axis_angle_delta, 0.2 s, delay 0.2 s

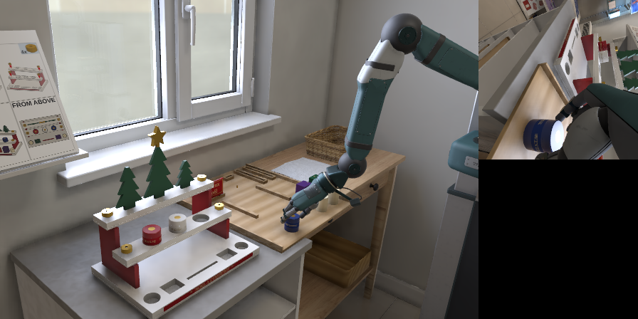R 380 -417 850, -15 -51 -85, 96 -27 0, 35, tips 15 13 124, 15 81 126, 6 44 74. Base. Camera 1298 224 1439, -68 -65 -35, -70 72 3

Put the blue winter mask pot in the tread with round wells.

position: 0.0 0.0 0.0; rotation: -0.55 0.46 -0.69 0.1; gripper: 2.6; thumb: 0.0 0.6 0.0; index: 0.0 -0.8 0.0; middle: 0.0 0.0 0.0
base: 0.0 0.0 0.0
